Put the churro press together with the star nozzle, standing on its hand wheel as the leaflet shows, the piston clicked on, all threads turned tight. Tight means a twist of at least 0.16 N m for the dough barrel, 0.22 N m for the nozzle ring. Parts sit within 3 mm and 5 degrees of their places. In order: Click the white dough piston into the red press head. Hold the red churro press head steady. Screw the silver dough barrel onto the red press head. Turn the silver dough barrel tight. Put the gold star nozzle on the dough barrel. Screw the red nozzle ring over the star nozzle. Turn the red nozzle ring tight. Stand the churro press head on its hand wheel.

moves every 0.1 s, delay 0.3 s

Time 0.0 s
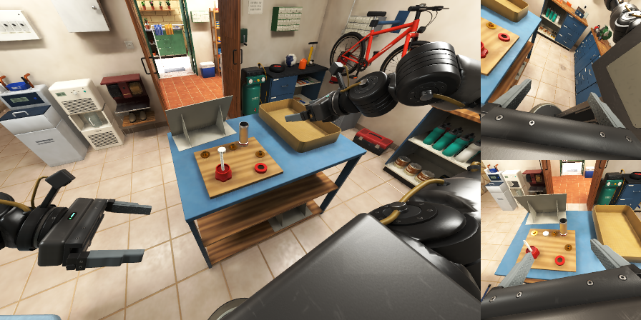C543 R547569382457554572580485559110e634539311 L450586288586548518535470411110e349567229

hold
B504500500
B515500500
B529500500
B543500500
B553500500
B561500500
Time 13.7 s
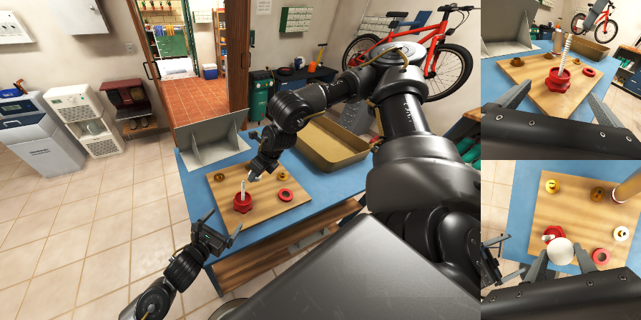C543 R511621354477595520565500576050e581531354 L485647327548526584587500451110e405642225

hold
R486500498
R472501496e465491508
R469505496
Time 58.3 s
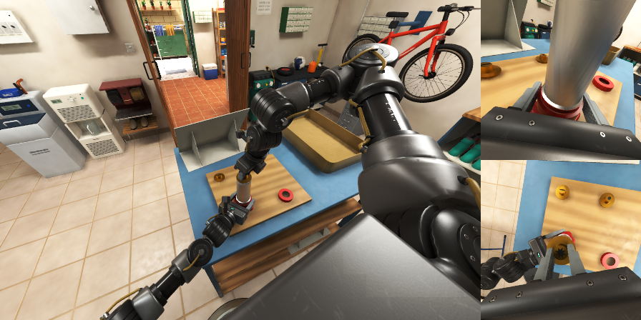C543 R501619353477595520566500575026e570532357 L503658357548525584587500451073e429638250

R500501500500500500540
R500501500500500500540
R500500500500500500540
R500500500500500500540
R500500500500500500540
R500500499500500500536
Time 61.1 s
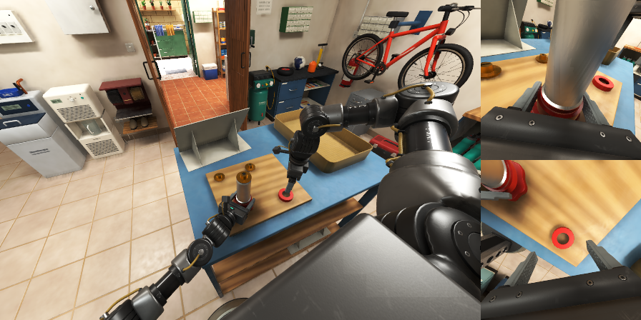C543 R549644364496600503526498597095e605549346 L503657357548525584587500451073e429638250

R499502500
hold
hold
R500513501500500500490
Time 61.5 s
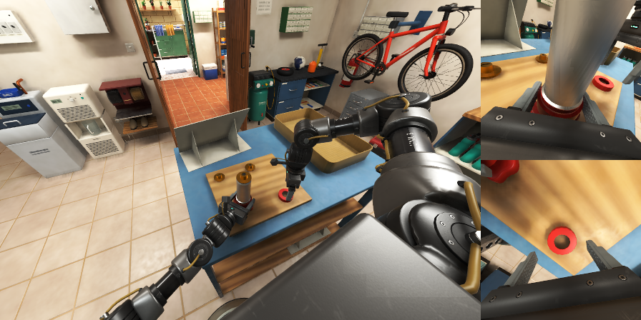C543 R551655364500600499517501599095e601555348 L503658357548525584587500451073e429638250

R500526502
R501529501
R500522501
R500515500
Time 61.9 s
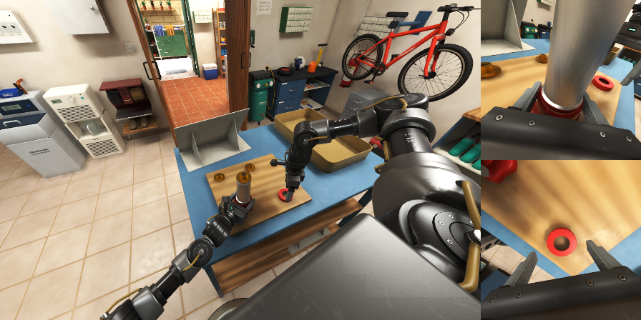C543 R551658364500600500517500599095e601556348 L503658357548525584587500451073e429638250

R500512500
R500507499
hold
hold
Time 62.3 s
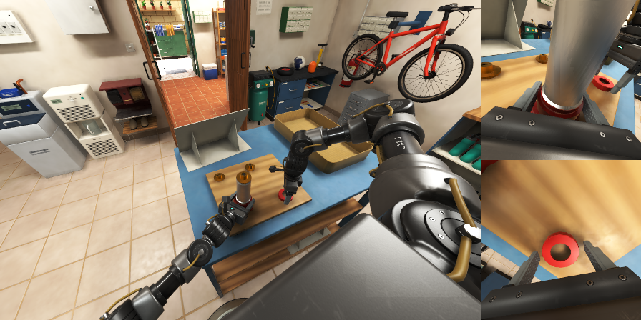C543 R551667364500600500517500599085e598561350 L503658357548525584587500451073e429638250

R500500500
hold
R500500500500500500460
R500499500500500500460
R500499500500500500460
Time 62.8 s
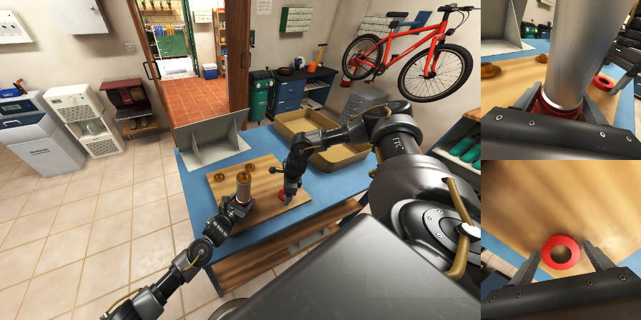C543 R551668365500600500517500599085e598562350 L503658357548525584587500451073e429638250

R500500500500500500460
R500500499500500500490
R500500499500500500490
R499490499500500500490
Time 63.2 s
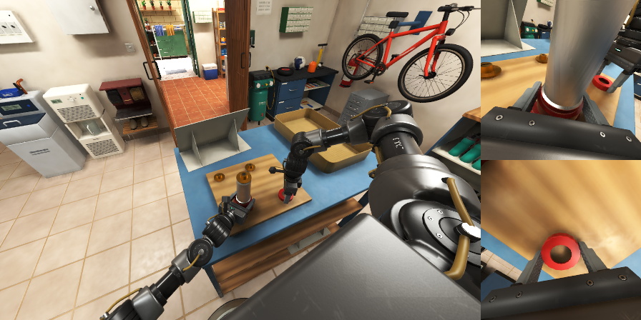C543 R551668365499600500517500599067e598562350 L503658357548525584587500451073e429638250

R496472499
R490456498500499500500
R484449496500496499500e497473502
R478447495500489499500e490471505
R472448494500478499500e485471507
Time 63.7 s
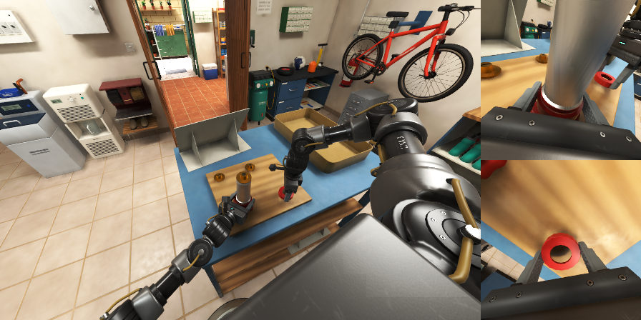C543 R550662364499600500517500599067e599560349 L503658357548525584587500451073e429638250

R468451492500471499500e478473509
R464454491499467499500e472472511
R461455491499467500500e468464509
R460457491499467500500e465461507
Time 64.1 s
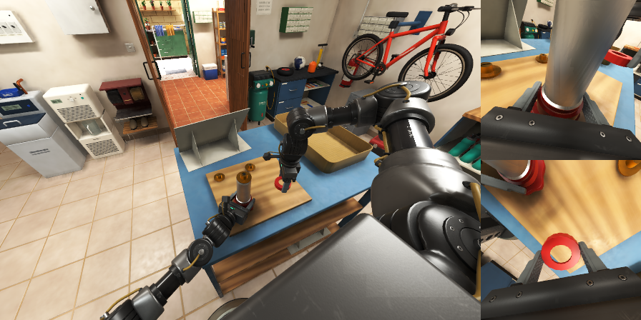C543 R541641362500600501497499600067e597549350 L503657357548525584587500451073e429637250

R460456491500467500500e465461504
R460457490500467500500e463460501
R460458490500467500500e463458497
R460458491500467500500e463460494
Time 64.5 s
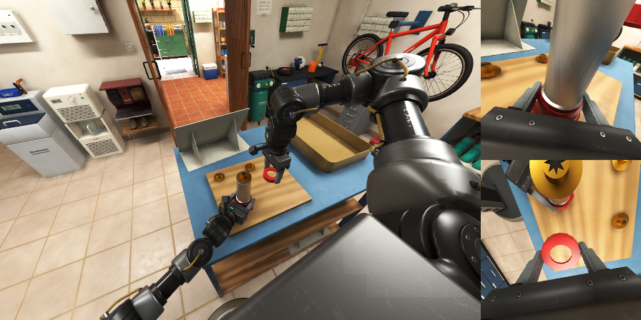C543 R527624359500600500454500589067e585536354 L504658357548525584587500451073e429638250

R460465491499467500500
R461479491499468500500
R469502492500469500500
R483527496500470500500
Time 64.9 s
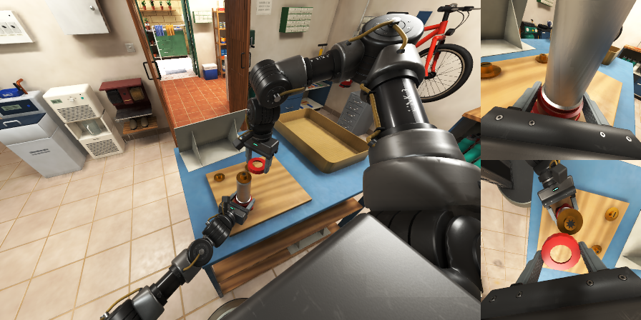C543 R511608355500600500420500560067e571520353 L504658357548525584587500451073e429638250

R496539499500474500500
R501534500500481501500
R501520500500489501500
R500508499
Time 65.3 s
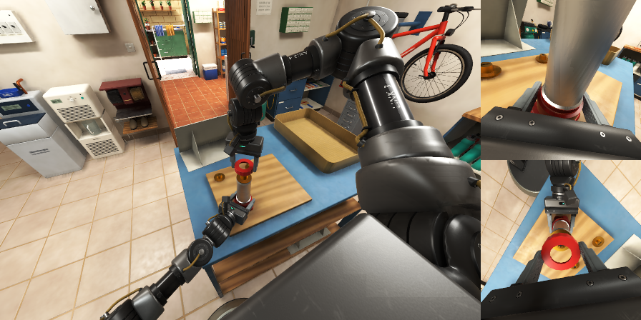C543 R501611353501600500402501521067e558518354 L504658357548525584587500451073e430638250

hold
hold
hold
R501502500
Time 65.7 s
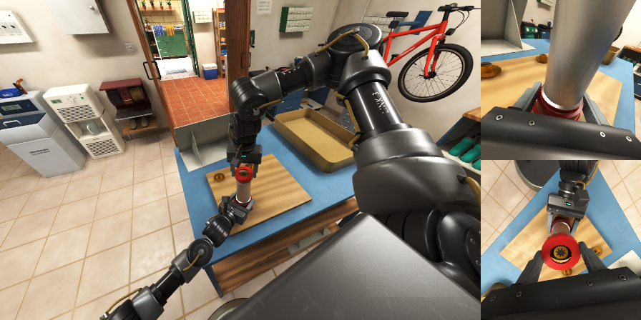C543 R501618353500600500400500508067e557524356 L503658357548525584587500451073e429638250

R501503500
R500505500
R500504500e498500500
R500505500e497500500
R500504500
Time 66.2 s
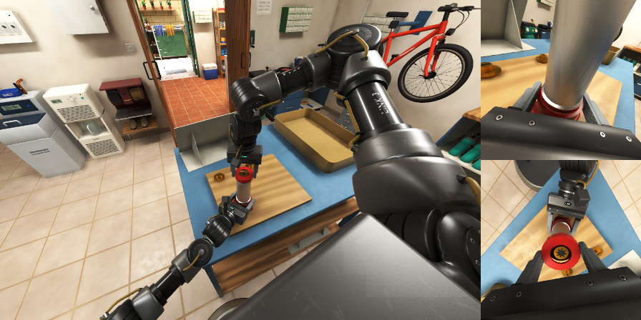C543 R501619353500600500400500508067e557525357 L503658357548525584587500451073e429638250

R500504500
R500503500500504500500
R500501500500523500500
R500501500500545500500
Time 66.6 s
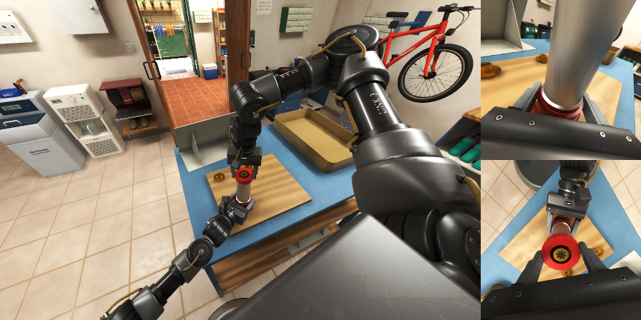C543 R501621353500600500400500508067e556525357 L503658357548525584587500451073e429638250

R500501500500560500500
R500501500500563500500e501503501
R500501500500563500500
R500501500500563500500
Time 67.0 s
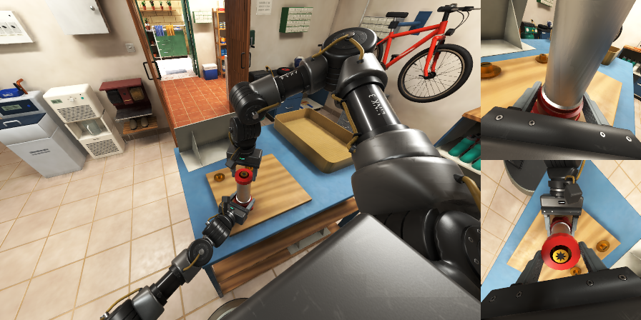C543 R501621353500600500406500535067e556526357 L503658357548525584587500451073e429638250

R500501500500563500500
R500501501500563500500e501504501
R500501501501562500500
R500501500501562500500
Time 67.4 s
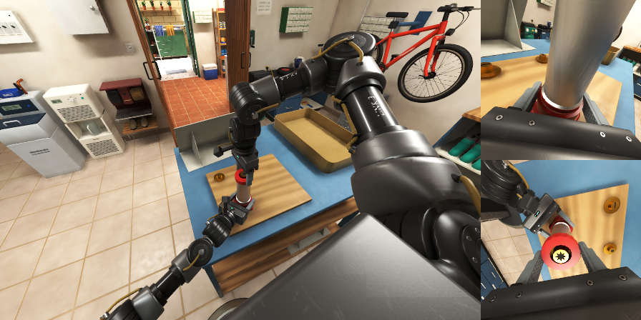C543 R501621353500600500465500594067e557528358 L504658357548525584587500451073e429638250

R500501500501562500500
R500501501501563500500e500503501
R500501501501563500500e497493498
R500501501501562500500
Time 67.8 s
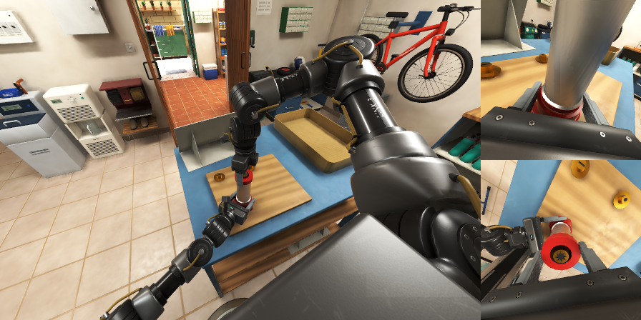C543 R501621353500600500547500589067e557530358 L504658357548525584587500451073e429638250

R500501501501562500500e498497499
R501501501501563500500
R501501501500563500500
R501501501500562499500
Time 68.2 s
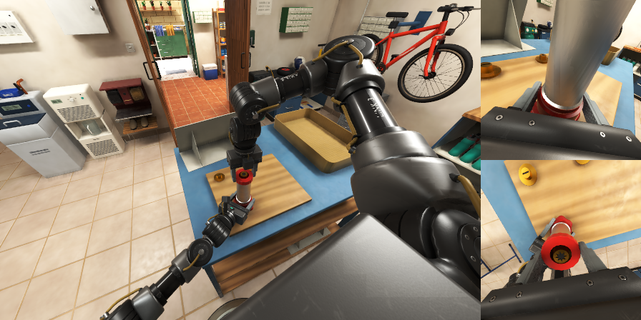C543 R501621353500600500597500524067e557529358 L503658357548525584587500451073e429638250

R500501501500563499500e498502501
R500501500500562499500e496492498
R501501500500563499500
R501501500500562500500e499498499
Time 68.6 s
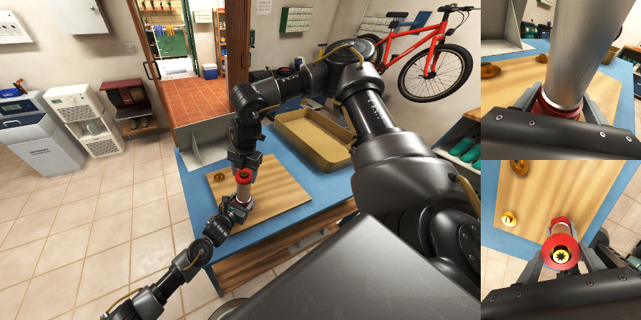C543 R501621353500600500582500442067e558531359 L503658357548525584587500451073e429638250

R501501500500562500500
R501501500500563500500
R500501500500562499500
R500501500500558499500e498503501
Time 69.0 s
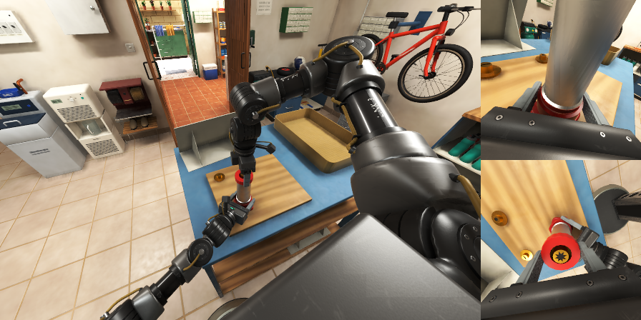C543 R501622353500600500511500401067e557529358 L504658357548525584587500451073e430638250

R500501500500539500500
R501501500
hold
hold
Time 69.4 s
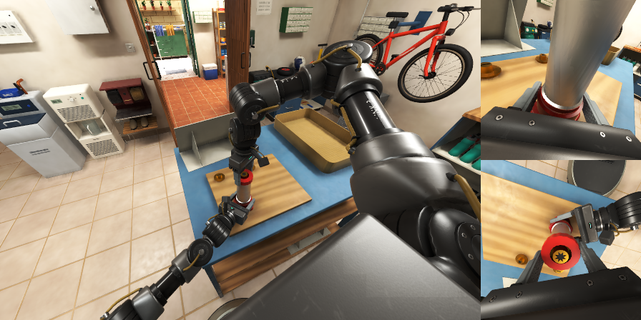C543 R501622353500600500434500425067e557531359 L504658357548525584587500451073e429638250

R500501500500497500513
R500501500500491500500
R500501500500472500500
R500501500500452500500
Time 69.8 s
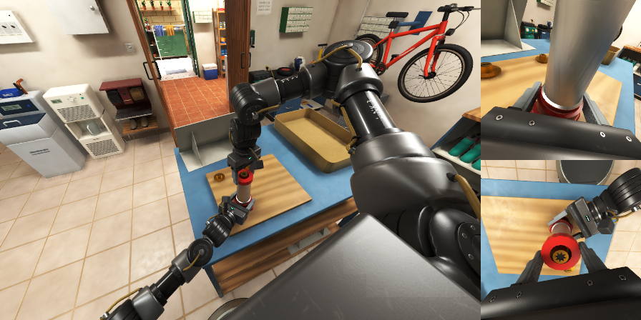C543 R501622353500600500423500436067e558531359 L504658357548525584587500451073e429638250

R500499500500439500500e498494498
R500499500500437500500
R500499500500437500500
R499499499500437500500e499495499
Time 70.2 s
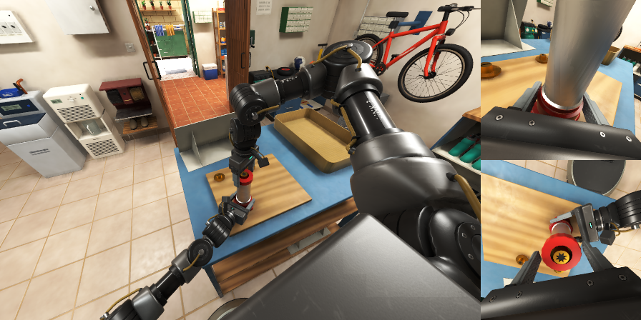C543 R501622353500600500449500414080e557531359 L503658357548525584587500451073e429638250

R499499500500437500500
R500499500500437500500e497493498
R500500500500437500500
R500500500501437500500
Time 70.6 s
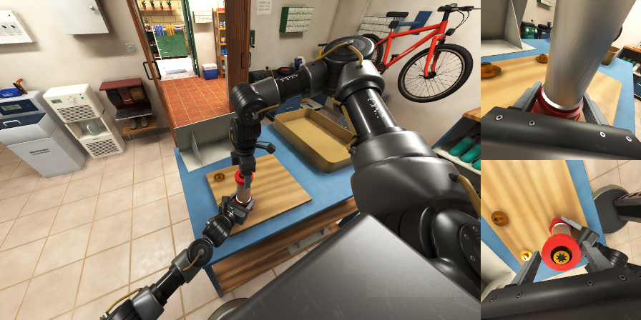C543 R501622353500600500532500405080e557529358 L503658357548525584587500451073e429638250

R500500499500436500500e497494498
R500500499500437500500
R500499500500437500500
R500500500500437500500
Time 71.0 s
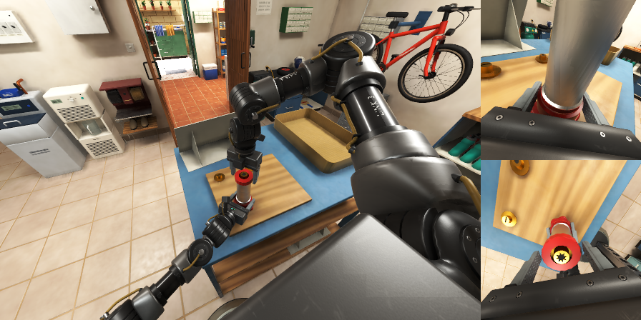C543 R501622353500600500592500462080e556527358 L503658357548525584587500451073e429638250

R500500500500437500500e499494498
R500500500500437500500
R500499499500437500500
R500499499500438500500e498494498
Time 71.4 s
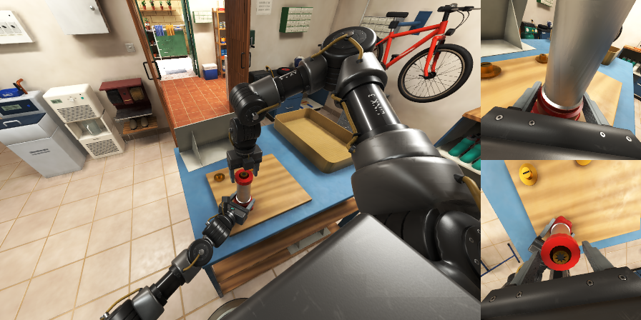C543 R501622353500600500589500545080e556526357 L503658357548525584587500451073e429638250

R500500500500437500500
R500500500500438500500
R499500499499437500500
R500500499500441500500e503505502
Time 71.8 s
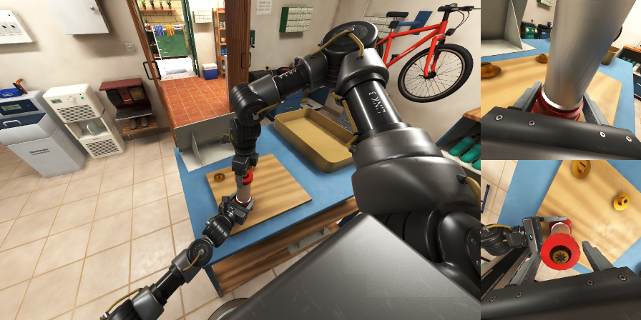C543 R501622353500600500525500597080e555523356 L503658357548525584587500451073e429638250

R500500500500461500500
R501500500500483500500
hold
R500499500500500500500
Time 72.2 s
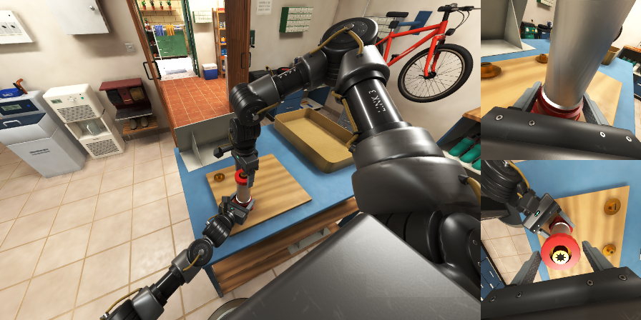C543 R501622353500600500445500583080e555523356 L503658357548525584587500451073e429638250

hold
hold
R500500499500503500483
R500500499500509500500
R500500500500528500500
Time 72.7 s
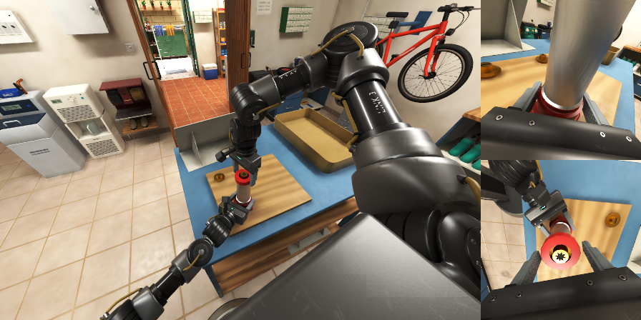C543 R501622353500600500433500574080e555524356 L503658357548525584587500451073e429638250

R500500500500547500500
R500500500500560500500e501504501
R500500500500562500494
R499500500500563500500
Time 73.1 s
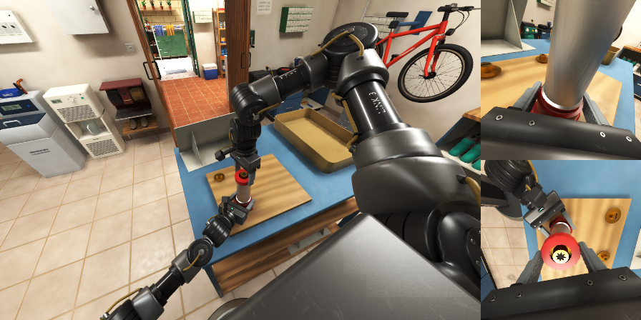C543 R501622353500600500445500583067e555524357 L503658357548525584587500451073e429638250

R499500500500563500500
R500500500501563500500e501503501
R500500500501563500500
R500500500501562500500
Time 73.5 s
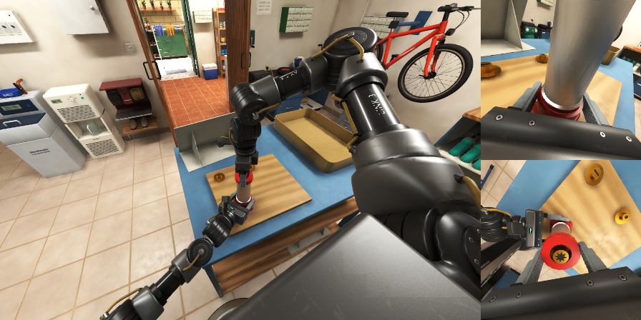C543 R501622353500600500523500597067e556526357 L503658357548525584587500451073e429638250

R500500501500562500500e500504501
R500500501500562500500
R500500501501563500500
R500501500501562499500
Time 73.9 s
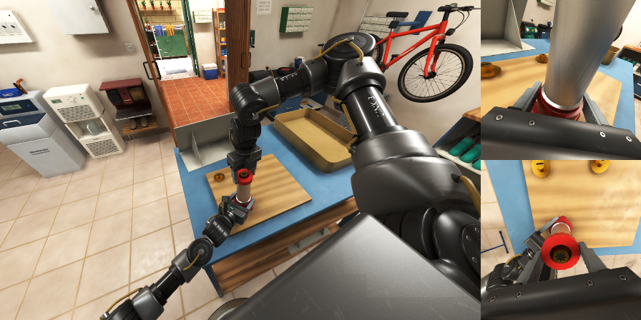C543 R501622353500600500589500546067e557528358 L503657357548525584587500451073e429638250

R500500500501562499500e499503501
R500500500500563500500
R501500501500563500500e501501500
R501500500500562500500e498493498
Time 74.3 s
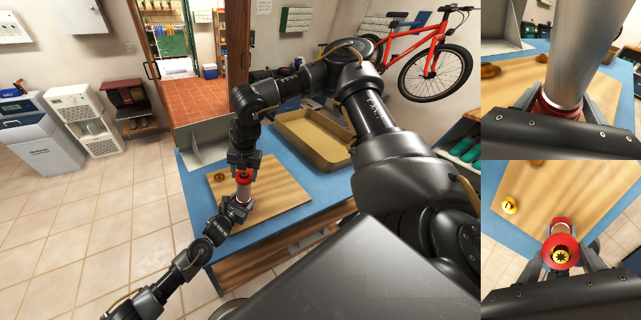C543 R501622353500600500593500464067e557530358 L503658357548526584587500451073e429638250

R500500500500562500500
R500501500500562499500e498498500
R500500500500563499500
R501500500500562500500e500501500
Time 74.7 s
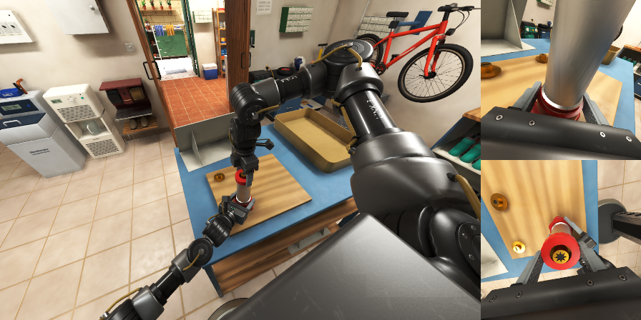C543 R501622353500600500535500406067e557530358 L503657357548526584587500451073e429637250

R501500500500558500500
R501500500500539500500
R500500500500517500500
hold
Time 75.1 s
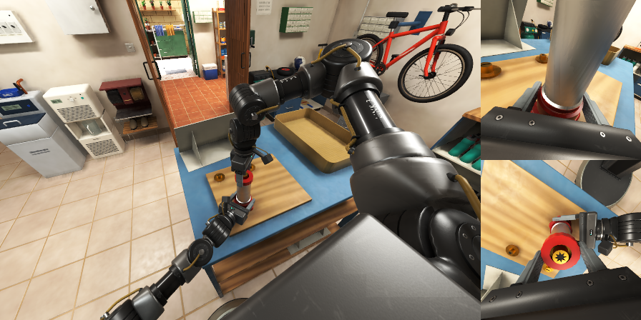C543 R501622353500600500453500412067e557531358 L504658357548525584587500451073e429638250

hold
R501500499500497500513
R501500499500491500500
R500500500500472500500
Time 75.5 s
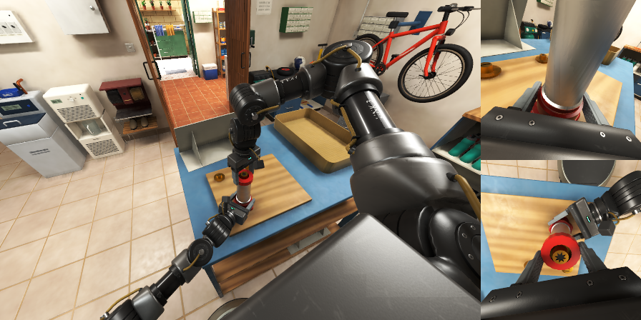C543 R501622353500600500426500433067e557531359 L504658357548525584587500451073e429638250

R500500500500452500500
R500500500500440500500e497494498
R500499499500438500500
R500499500500438500500
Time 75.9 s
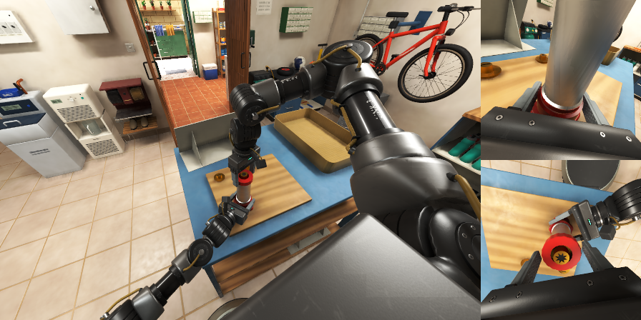C543 R501622353500600500437500423080e557531359 L503658357548525584587500451073e429638250

R499500500500438500500e498495499
R500500500501437500500
R500499500501437500500
R500499499500437500500e498494498
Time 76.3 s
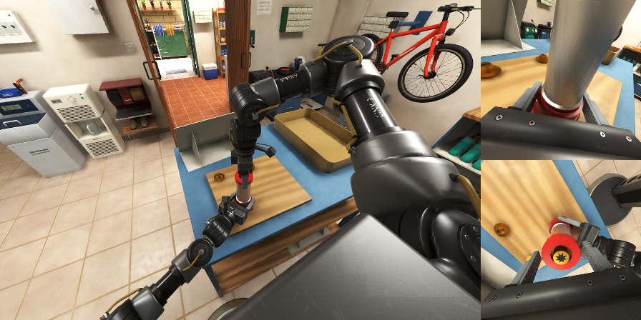C543 R501622353500600500513500401080e557529358 L503658357548525584587500451073e429638250

R500500499500438500500
R500500500500437500500
R500500500500438500500e499496499
R500500500500437500500
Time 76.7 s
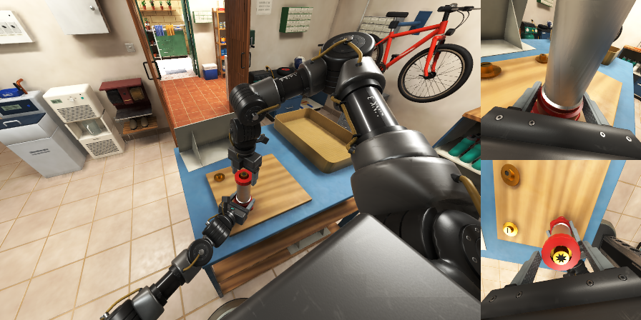C543 R501622353500600500583500445080e556527358 L503658357548525584587500451073e429638250

R500500500500438500500
R500500500500438500500e498494498
R500499500500438500500
R499499499500437500500
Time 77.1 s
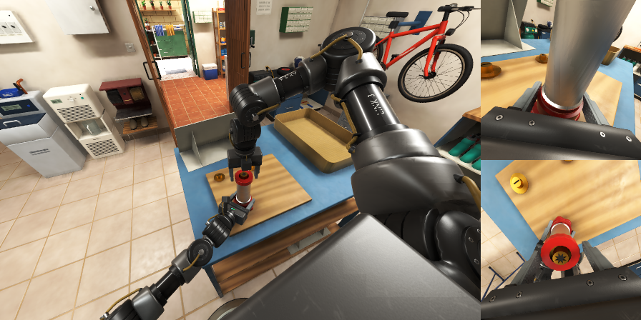C543 R501622353500600500597500526080e555526357 L503658357548525584587500451073e429638250

R500500499500438500500
R500500500500437500500e498494498
R500500500500437500500e499498499
R499499500500437500500e502504501
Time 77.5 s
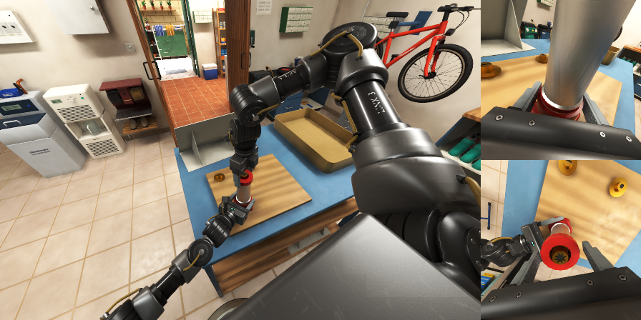C543 R501622353500600500545500589080e555524356 L503658357548525584587500451073e429638250

R500500499500442500500
R500500500500461500500
hold
hold
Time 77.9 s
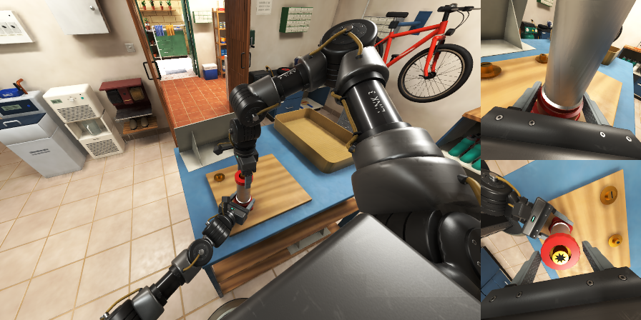C543 R501622353500600500462500592080e555523356 L503658357548525584587500451073e429638250

hold
hold
R500500500500503500483
R500500499500509500500
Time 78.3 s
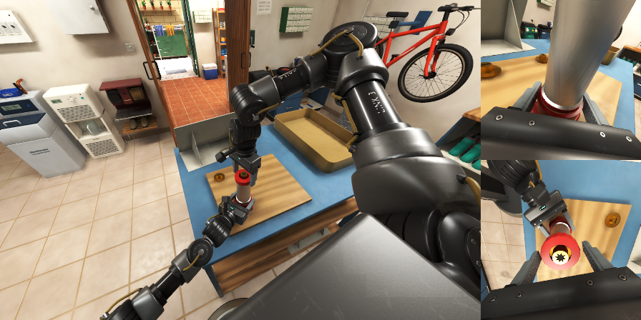C543 R501622353500600500433500574080e555524356 L503657357548525584587500451073e429638250

R500500499500528500500
R500500500500547500500e502502501
R500500500500559500500
R500500500500562500493
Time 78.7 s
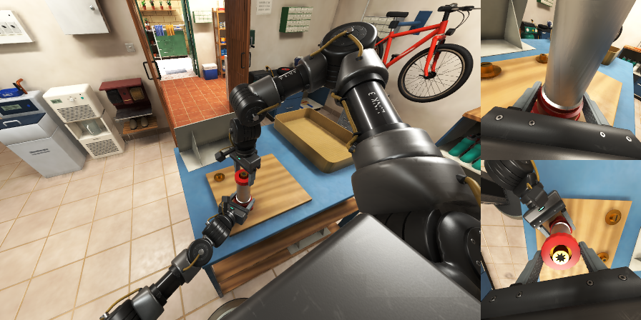C543 R501622353500600500439500580068e555524356 L503657357548525584587500451073e429638250

R500500500500563500504e502504502
R500500500500563500500
R500500500500563500500
R500500500501563500500
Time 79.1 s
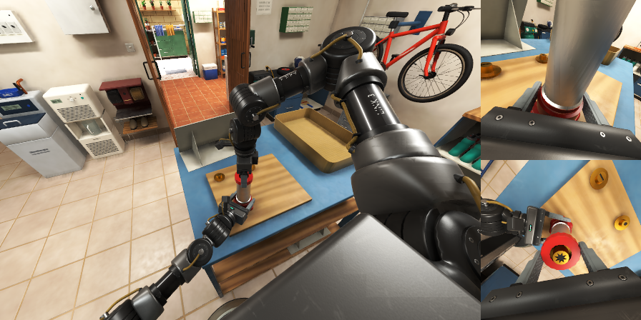C543 R501622353500600500513500599068e556526357 L503657357548525584587500451073e429638250

R500500500501563500500e501503501
R500500500500563500500
R500500501500562500500
R500500501500562500500e500502500
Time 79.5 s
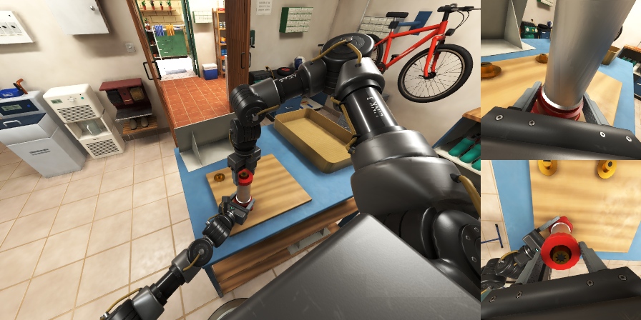C543 R501623353500600500583500555068e556528358 L503658357548525584587500451073e429638250

R500500500500562500500
R500500500501563500500
R500500500501562500500
R500500501500563500500
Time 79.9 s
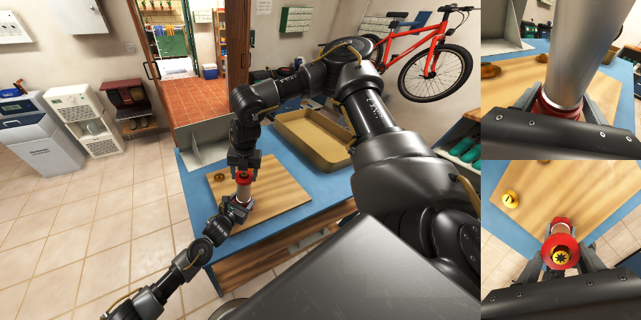C543 R501623353500600499597500474068e557530358 L503658357548526584587500451073e429637250

R500500501500563500500e501503501
R500500500500562500500e498493498
R501500500501562500500e496491497
R501500500501563500500
